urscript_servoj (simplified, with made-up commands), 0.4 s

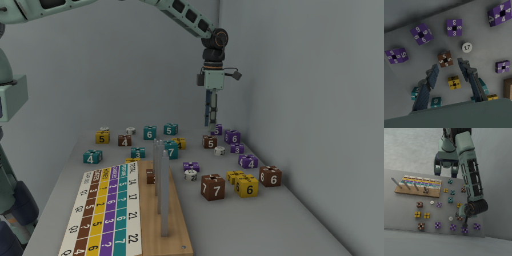R joints -1 65 18 57 -19 61 26, 674 112 889, 0 -1 -100, -12 -99 1, 58. Torso joints 416. Base. Camera 308 -993 1197, 25 93 -27, 97 -25 4
servoj([-0.0255, 1.1318, 0.3147, 1.0022, -0.3323, 1.0572, 0.4537])
rq_move(148)
set_torso([0.416])
set_base([0.000, 0.000, 0.0000])

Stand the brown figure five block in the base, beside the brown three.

servoj([-0.0401, 1.1545, 0.3133, 0.9653, -0.3322, 1.0629, 0.4566])
set_base([0.000, 0.000, -0.0001])
